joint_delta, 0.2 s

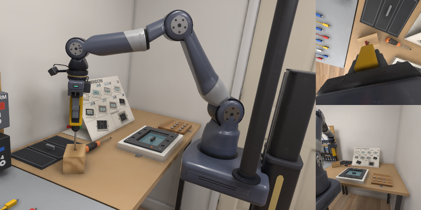R joints -31 44 59 0 76 -6, 532 290 218, 1 1 -100, 61 -79 0, 42. Torso joints 533. Base. Camera -28 899 481, 37 -90 -25, -91 -40 11

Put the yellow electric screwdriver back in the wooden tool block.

R500519530500453501490 T498 B500500500
